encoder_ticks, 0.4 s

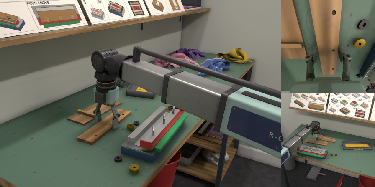R joints 11 94 141 141 0 -94 -105, 776 -137 14, 0 0 -100, -100 -8 0, 58. Torso joints 495. Base. Camera 235 565 469, 47 -81 -36, -86 -51 3
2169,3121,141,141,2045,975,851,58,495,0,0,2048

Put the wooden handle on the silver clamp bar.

2169,3126,141,141,2045,970,851,49,496,0,0,2048
